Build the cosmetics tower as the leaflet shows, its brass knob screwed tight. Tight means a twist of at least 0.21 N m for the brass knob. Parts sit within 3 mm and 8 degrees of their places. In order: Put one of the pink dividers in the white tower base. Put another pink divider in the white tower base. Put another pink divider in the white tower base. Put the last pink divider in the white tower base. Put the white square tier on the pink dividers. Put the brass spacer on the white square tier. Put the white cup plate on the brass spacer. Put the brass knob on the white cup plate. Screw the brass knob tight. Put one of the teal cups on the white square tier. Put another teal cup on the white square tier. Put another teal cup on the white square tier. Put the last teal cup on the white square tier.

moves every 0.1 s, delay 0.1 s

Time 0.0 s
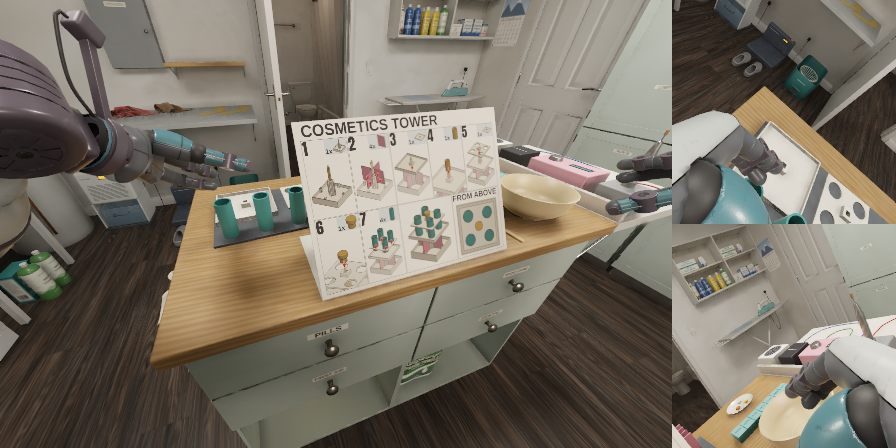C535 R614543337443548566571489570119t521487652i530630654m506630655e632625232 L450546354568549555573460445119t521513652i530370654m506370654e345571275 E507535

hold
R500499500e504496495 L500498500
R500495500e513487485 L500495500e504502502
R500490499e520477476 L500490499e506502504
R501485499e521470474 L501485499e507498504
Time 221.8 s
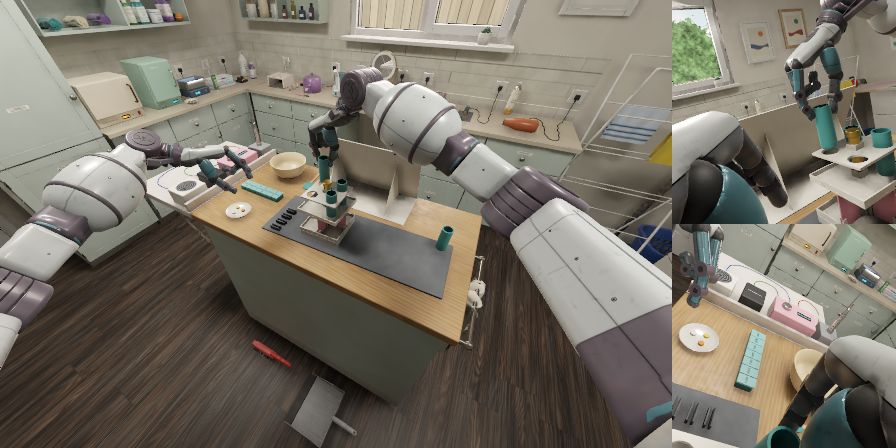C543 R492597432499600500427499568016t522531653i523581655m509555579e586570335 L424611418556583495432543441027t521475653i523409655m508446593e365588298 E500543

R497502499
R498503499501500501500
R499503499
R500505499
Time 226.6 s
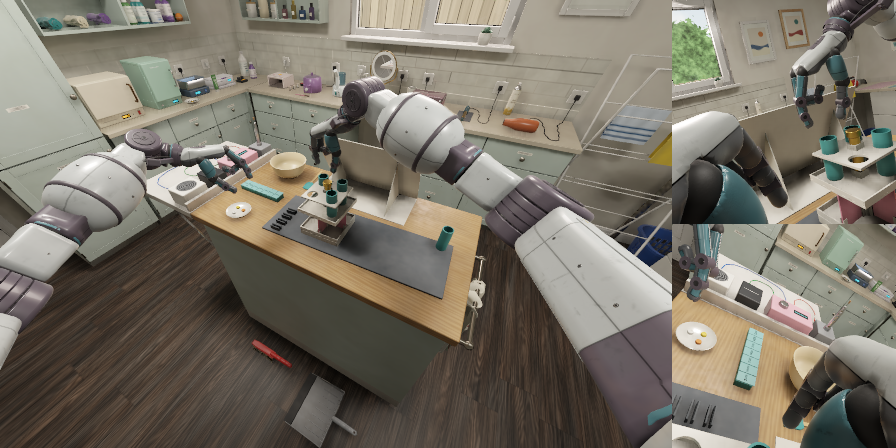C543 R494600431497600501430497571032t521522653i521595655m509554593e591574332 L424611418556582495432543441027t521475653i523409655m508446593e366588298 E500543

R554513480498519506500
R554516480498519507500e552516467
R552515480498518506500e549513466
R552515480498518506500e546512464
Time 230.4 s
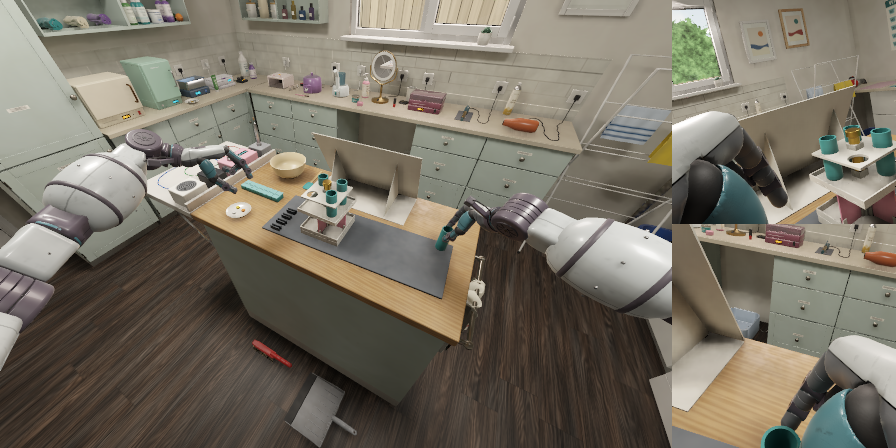C543 R593640392464591519547500588025t521526653i522589655m509554593e660586259 L424611418556583495432543441027t521475653i523409655m508446593e365589298 E500543

Rt500509500i501494500
Rt500498500i500497500
Rt500501499i501492498m500500499
Rt501506498i502488497m500499496
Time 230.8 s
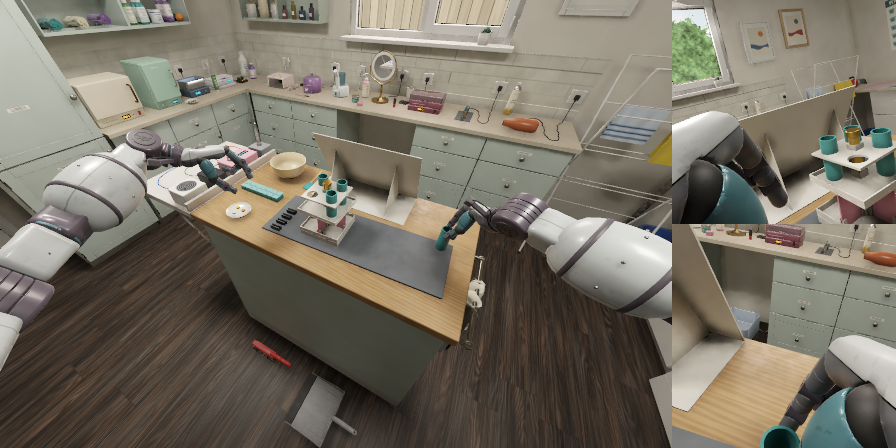C543 R593640392464591519547500588018t521531654i523584655m509554593e660586259 L424611418556583495432543441027t521475653i523409655m508446593e365589298 E500543

Rt502511497i502488497
Rt501512498i501491498m500500496
R498496500500499500500t501513498i501489498m500500496
R495488501t501512498m500500496
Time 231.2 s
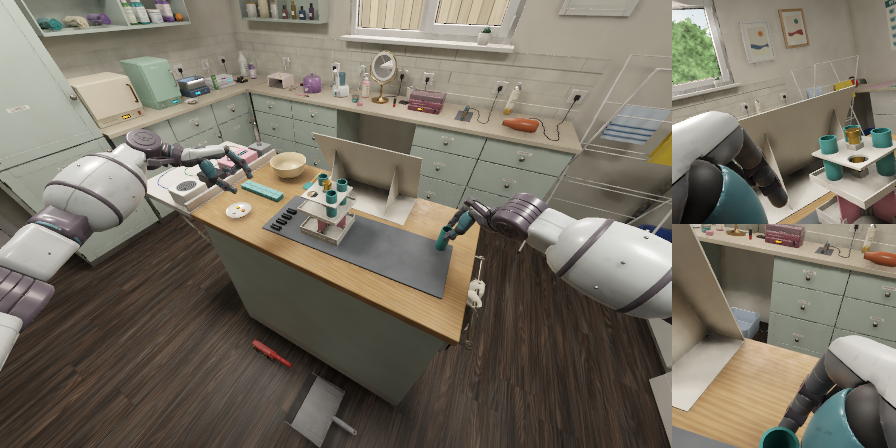C543 R593640392464591519547500588016t521531653i523582655m509554588e660586259 L424611418556583495432543441027t521475653i523409655m508446593e365589298 E500543

R485480504500497500500m500500496
R469475508500494500500
R456473511500491500500i502488497m500500496e488504527
R450471512500489500500
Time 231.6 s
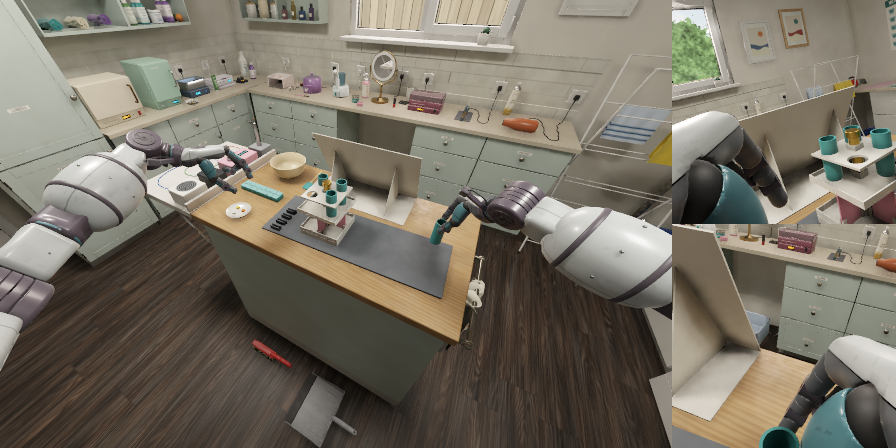C543 R584632395463591517542500591016t521532653i523582655m509554583e658586262 L424611418556583495432543441027t521475653i523409655m508446593e365589299 E500543

R449470512500489500500
R449469512500489500500m500501498
R450469512500490500500
R450470512500490501500
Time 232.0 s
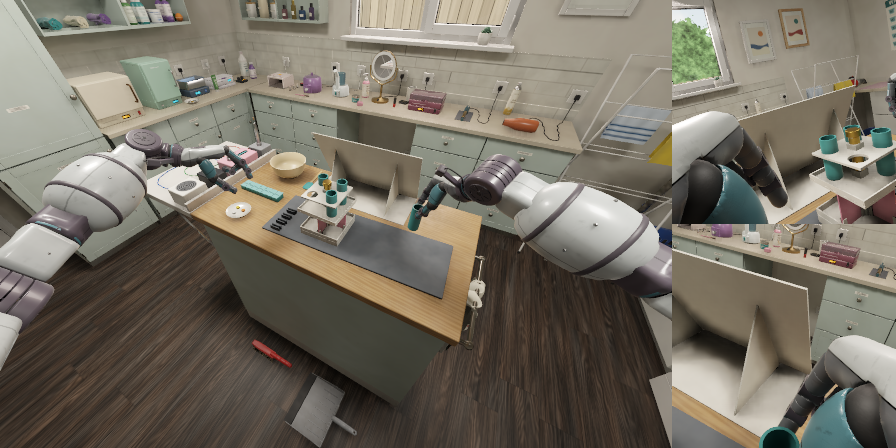C543 R564620399461592511528500596016t521532653i523582655m509554580e651589275 L424611418556583495432543441027t521475653i523409655m508446593e365589298 E500543

R450471512500490501500m500501499e476499537
R450470512500489501500
R450469512500489500500
R449469512500489500500
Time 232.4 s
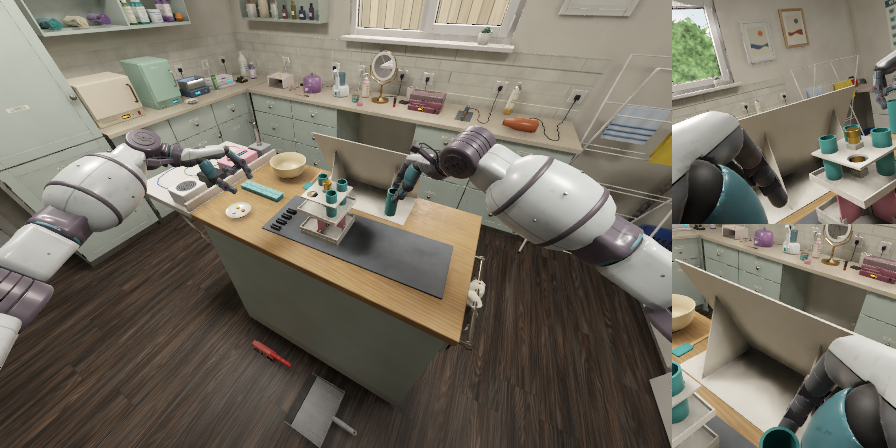C543 R544608403459591505513500599017t521532653i523582655m509556579e641589290 L424611418556583495432542441027t521475653i523409655m508446593e365588298 E500543

R449470512500490500500
R449470512500490500500
R450470512500490500500e466488535
R450470512501490501500e465485534
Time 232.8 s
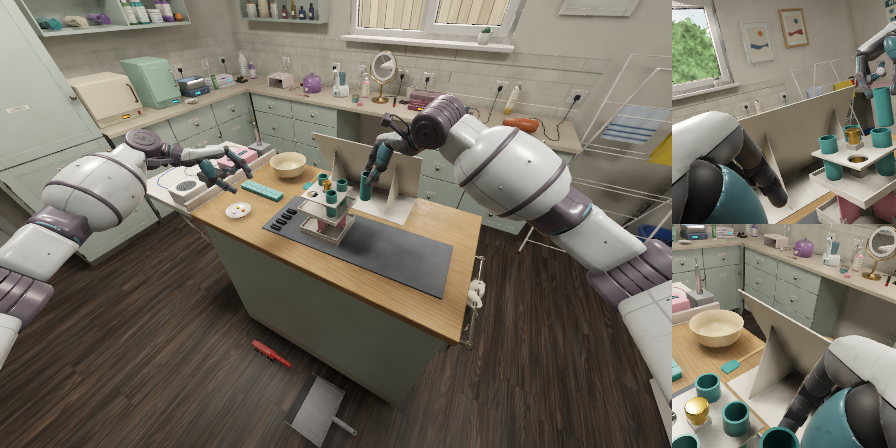C543 R523596408459591499499500600017t521532653i523582655m509556579e628587306 L424611418556583495432542441027t521475653i523409655m508446593e365588298 E500543

R450469512501490501500
R449470511500490501500
R449470512500489500500
R448473512501489500500
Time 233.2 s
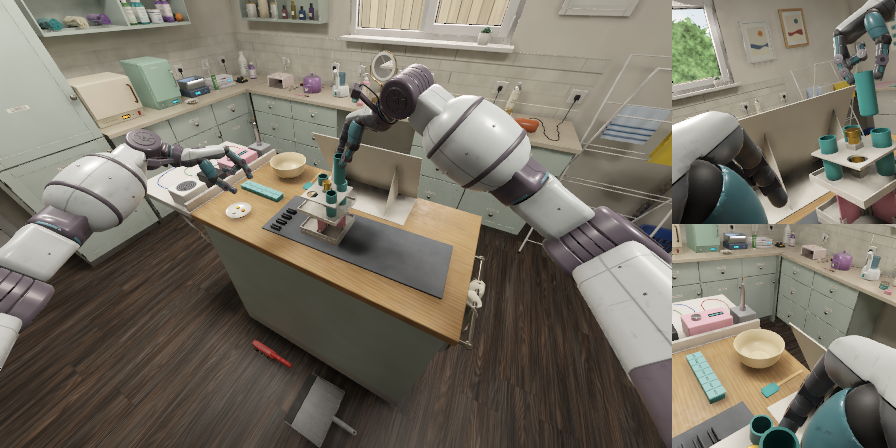C543 R503584412459591493484500599017t521532653i523582655m509556579e613581320 L424611418556583495432543441027t521475653i523409655m508446593e365589298 E500543

R451488511501490500500
R459511509501492501500
R473532506500495501500e481512505
R488543503
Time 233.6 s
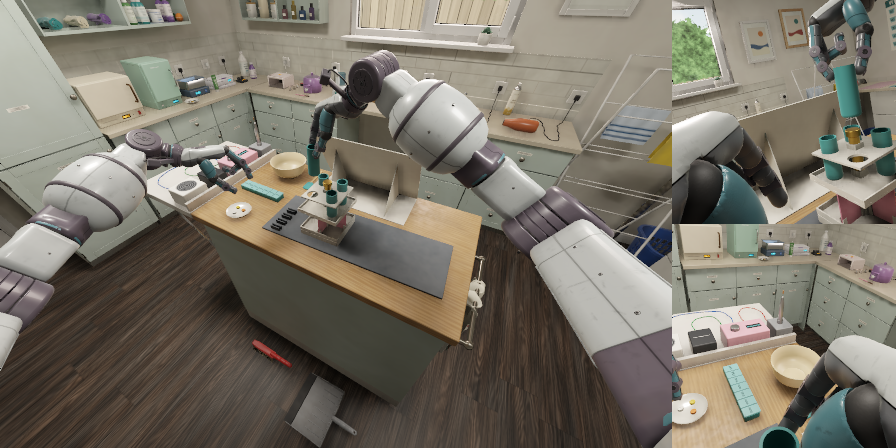C543 R485582417461591488471500596017t521532653i523582655m509556579e597577329 L424611418556583495432543441027t521475653i523409655m508446593e366589298 E500543

R498539501
R501530499
R501518499501500500500
hold
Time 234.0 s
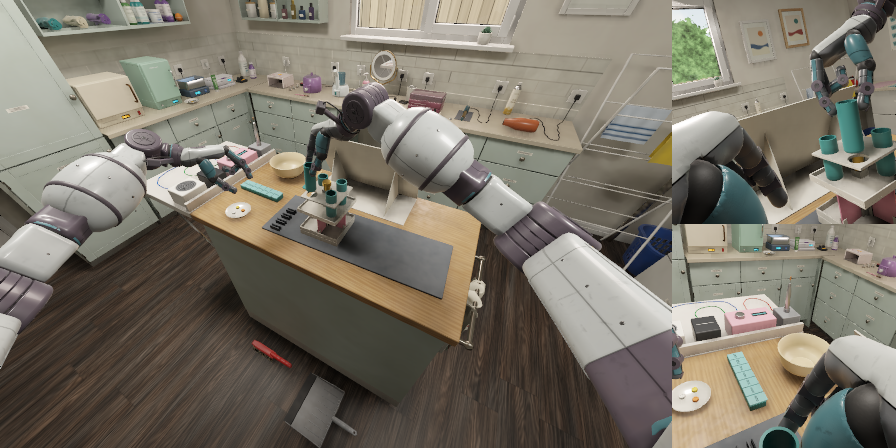C543 R483596417460591488470500596017t521532653i523582655m509556579e595584327 L424611418556583495432543441027t521475653i523409655m508446593e365589298 E500543

R500503500
hold
hold
hold
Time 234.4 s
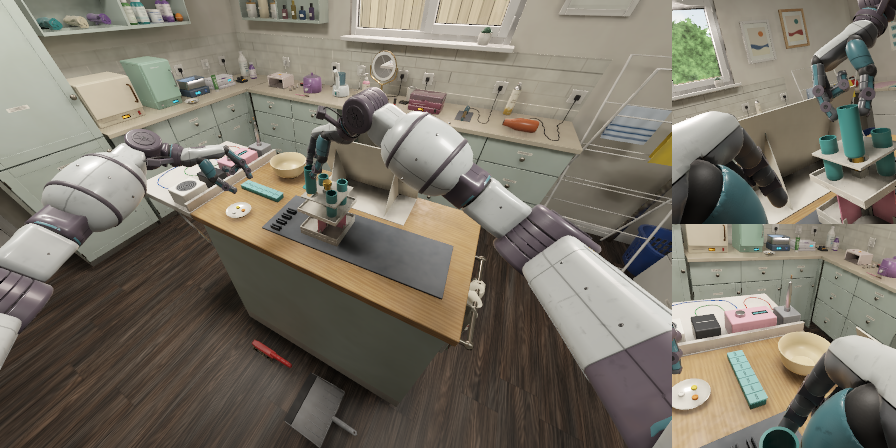C543 R483597417461591488470500595017t521532653i523582655m509556579e595586327 L424611418556583495432543441027t521475653i523409655m508446593e365588298 E500543

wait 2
R500501499
R501502498499500499500
R502503498t502511497i501489497
R502502499
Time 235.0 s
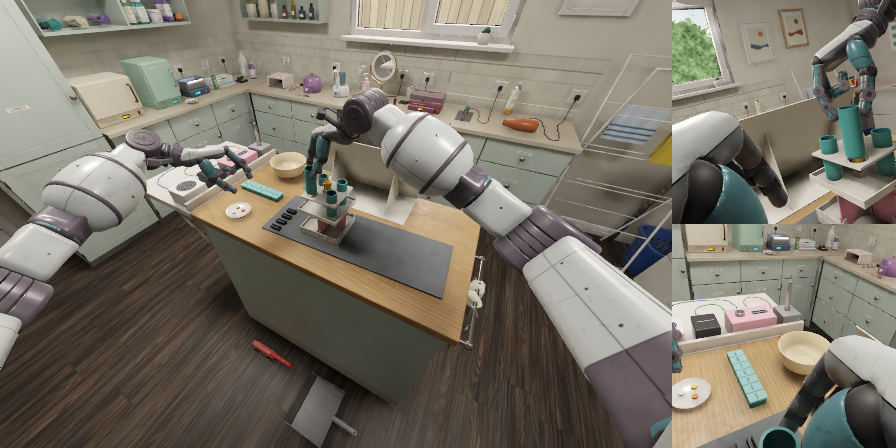C543 R483598416461591488470500595017t521532653i523582655m509556579e595586326 L424611418556583495432543441027t521475653i523409655m508446593e365589298 E500543

R501503499
R500504500
R500505500
R500505500
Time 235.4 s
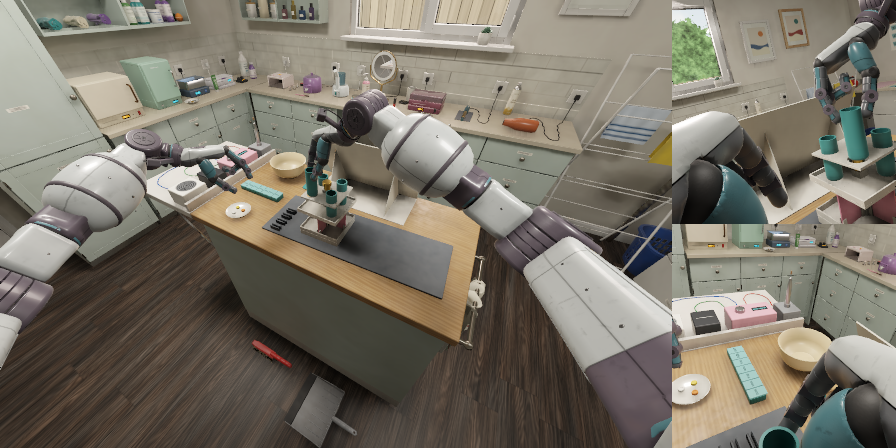C543 R484599416461591487470501595017t522531653i523582655m509556579e596586326 L424611418556583495432543441027t521475653i523409655m508446593e365589298 E500543

R500505500
hold
R500502500
hold
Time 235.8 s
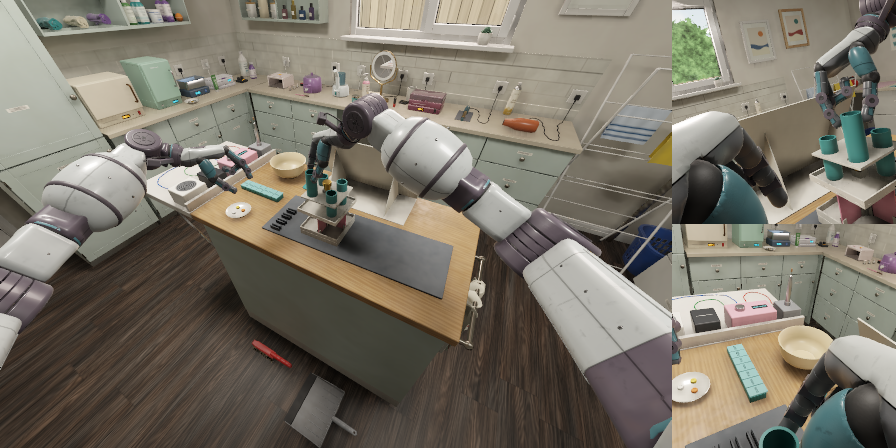C543 R484601416461591487470501595017t522531653i523582655m509556579e596587326 L424611418556583495432543441027t521475653i523409655m508446593e365589298 E500543

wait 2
R500507500
R500515500
R500523499
R500524500
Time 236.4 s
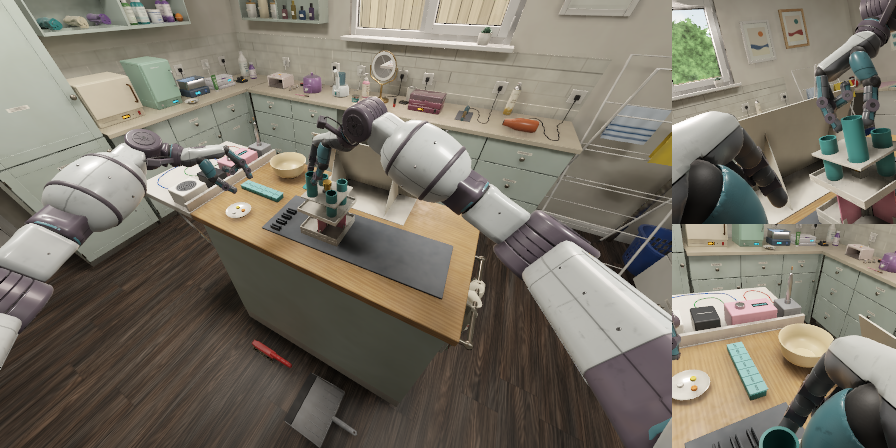C543 R484604416462591487470501595017t522531653i523582655m509556579e596589325 L424611418556583495432543441027t521475653i523409655m508446593e365589298 E500543

R500521500e503507495
R500517499
R500510500
R500508499
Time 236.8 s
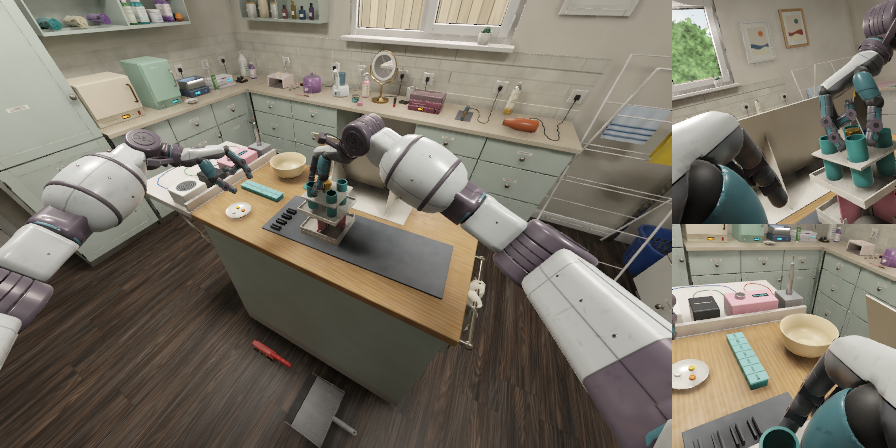C543 R484612416461591487470501595017t522531653i523582655m509556579e596592323 L424611418556583495432543441027t521475653i523409655m508446593e365588298 E500543

hold
hold
hold
Rt501506499i501494499
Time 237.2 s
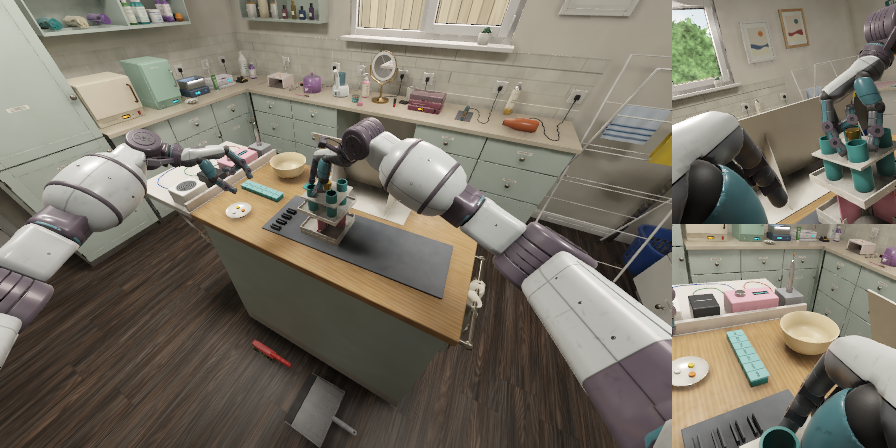C543 R484614416461591487470501595017t522531653i523582655m509556579e596593323 L424611418556583495432543441027t521475653i523409655m508446593e365589298 E500543

Rt500501500i500499500
Rt500499500i500501500
hold
Rt500499500i500501500
Rt500499500
Rt500495500i499505500m500500501
Rt500491500i499510499m500499506
Rm500498509
Rt500496500m500498509
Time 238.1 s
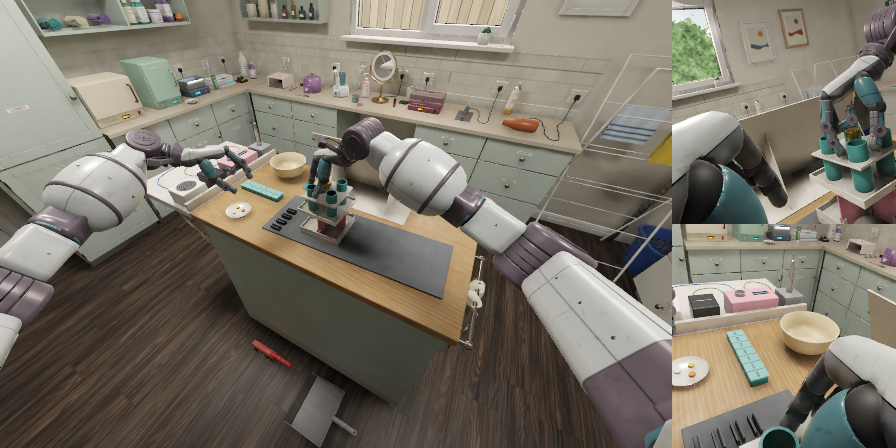C543 R484614416461591487470501595026t522525653i522589655m509555581e596593323 L424611418556583495432543441027t521475653i523409655m508446593e365589298 E500543

Rm499500507
Rt500501500m499501505
hold
hold
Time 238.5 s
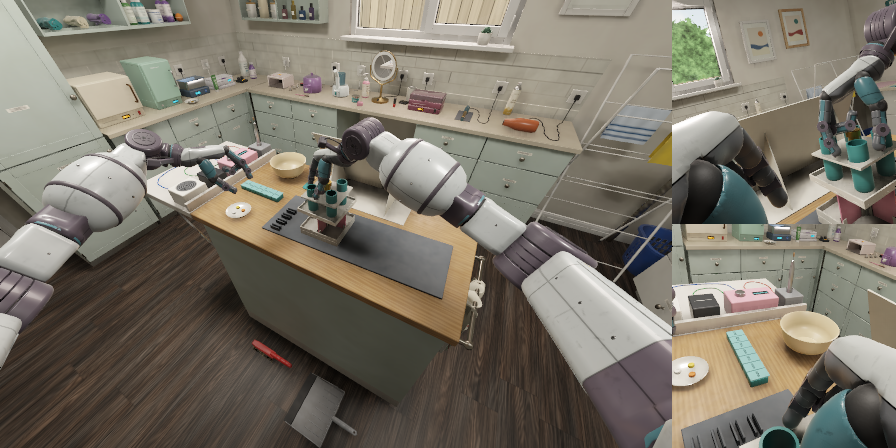C543 R484614416461591487470501595032t522521653i522594654m508554591e596593323 L424611418556583495432543441027t521475653i523409655m508446593e365589298 E500543

R500499500m500500501
hold
R500494500
R500487500
R501477499
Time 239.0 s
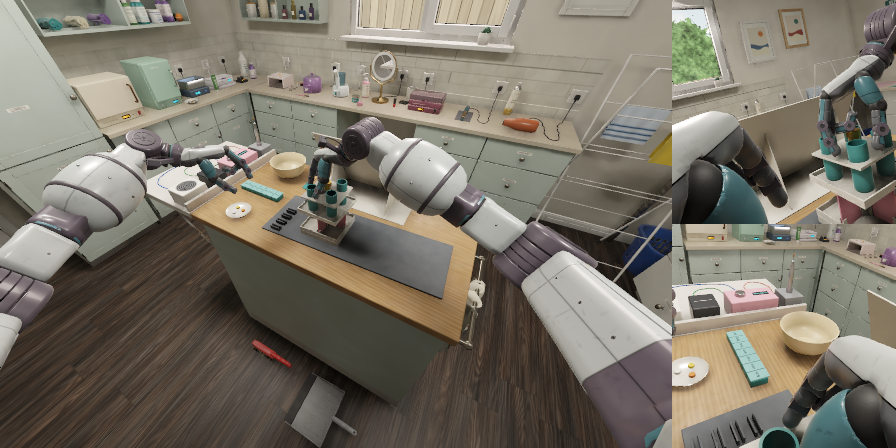C543 R484613416461591487470501595032t522522653i522594654m508554593e596593323 L424611418556583495432543441027t521475653i523409655m508446593e365589298 E500543

R503470497501501500500
R512474487503503500500
R526488472507505500500
R537502460509508501500
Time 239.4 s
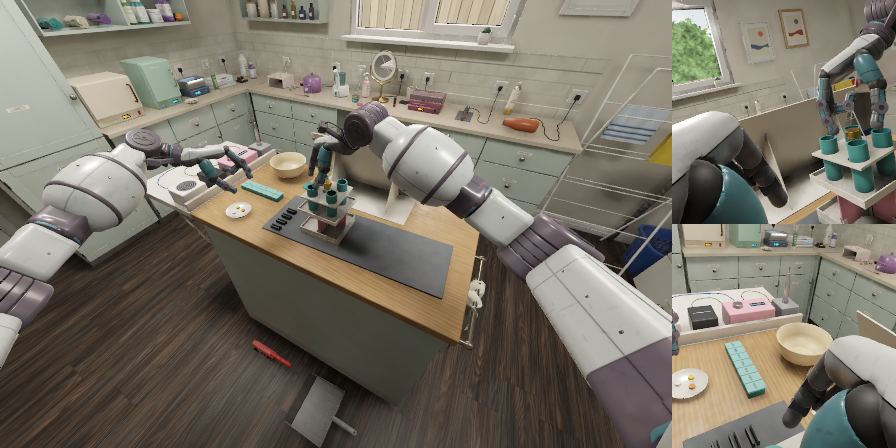C543 R486603414461592490472499596032t522522653i522594654m508554593e599589324 L424611418556583495432543441027t521475653i523409655m508446593e366588298 E500543

R541506455510509501500e555517460
R540506454510508501500e552514457
R539507455510508501500e549513454
R538509456510508501500e545513451
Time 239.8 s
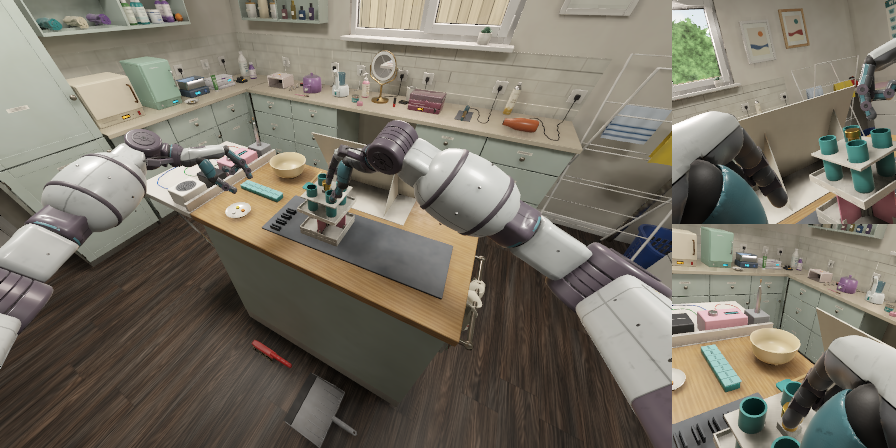C543 R500604398460591508483485597032t522522653i522594654m508554593e619595309 L424611418556583495432543441027t521475653i523409655m508446593e365589298 E500543

R539509456509509501500e543511450
R539509455509509501500e541508448
R540508455510509501500
R538508456510508500500
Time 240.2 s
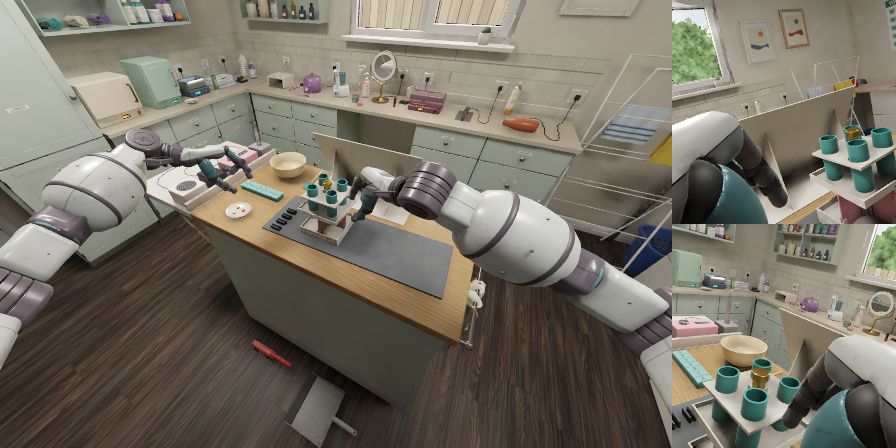C543 R516607381461588525496471596032t522522653i522594654m508554593e637600288 L424611418556583495432543441027t521475653i523409655m508446593e365589298 E500543

R536508459509508500500
R530507466507506500500
R522505475505505500500
R513504485503503500500
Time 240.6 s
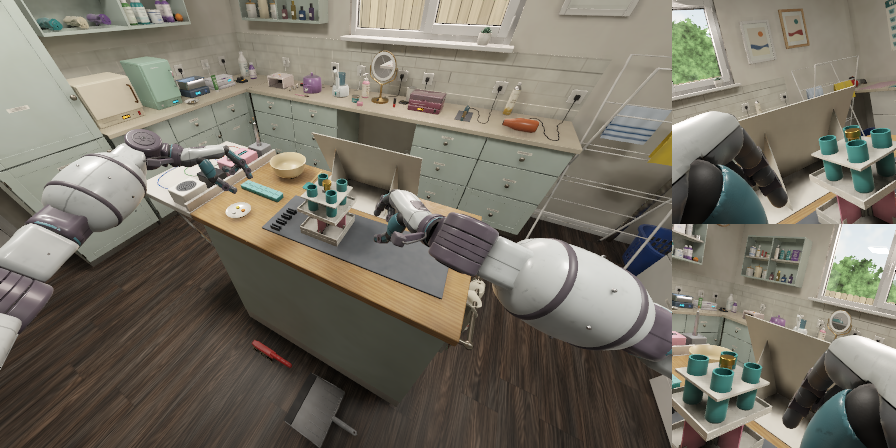C543 R530609366464584541506459591032t522522653i522594654m508554593e650600267 L424611418556583495432543441027t521475653i523409655m508446593e365589298 E500543

hold
hold
R500501501500500500500
hold
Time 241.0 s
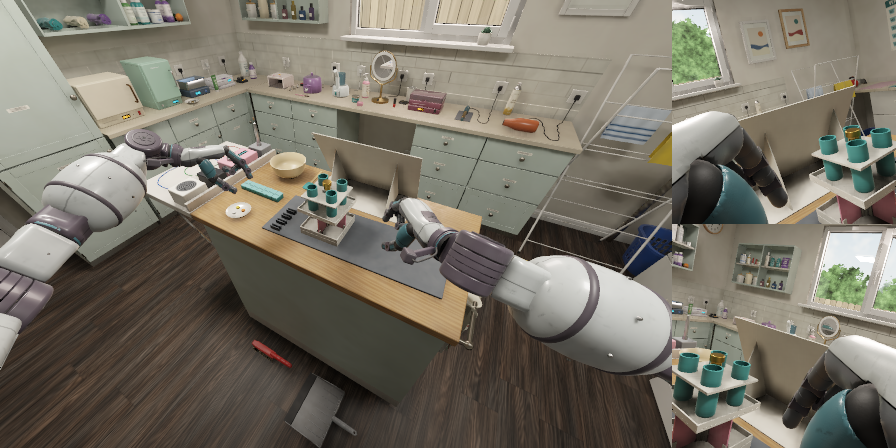C543 R534610362465582544509456589032t522522653i522594654m508554593e652599262 L424611418556583495432543441027t521475653i523409655m508446593e365589298 E500543

hold
hold
hold
hold
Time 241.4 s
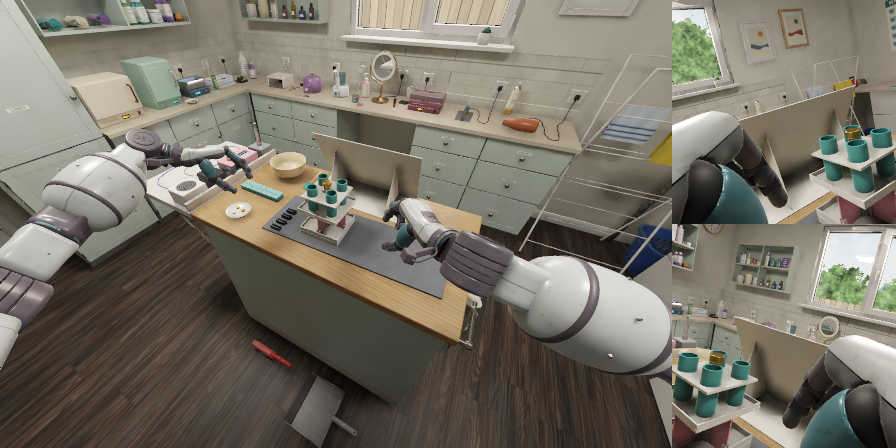C543 R534610362464582544509456589032t522522653i522594654m508554593e652599262 L424611418556583495432543441027t521475653i523409655m508446593e365588298 E500543

hold
hold
hold
hold
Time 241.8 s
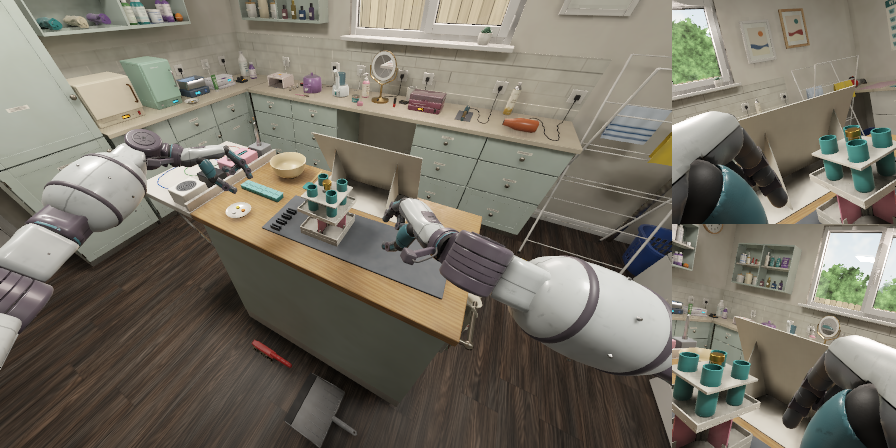C543 R534610362465582544509456589032t522522653i522594654m508554593e652599261 L424611418556583495432543441027t521475653i523409655m508446593e365588298 E500543

hold
hold
hold
hold
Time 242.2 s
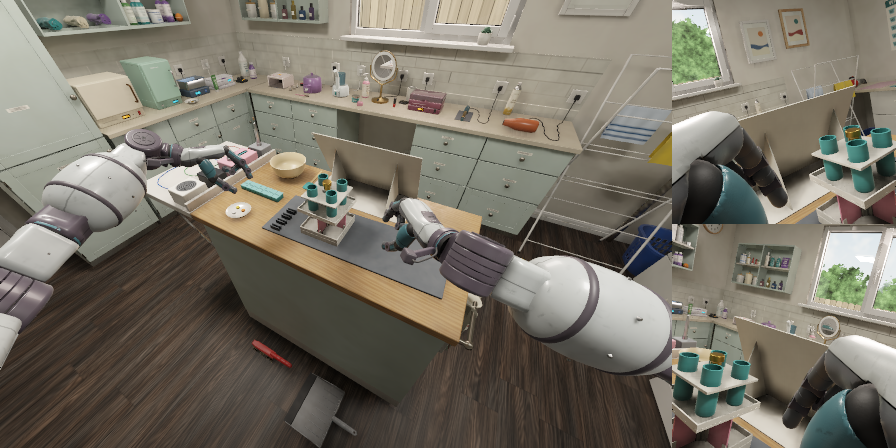C543 R534610362465582544509456589032t522522653i522594654m508554593e652599262 L424611418556583495432543441027t521475653i523409655m508446593e365589298 E500543

done
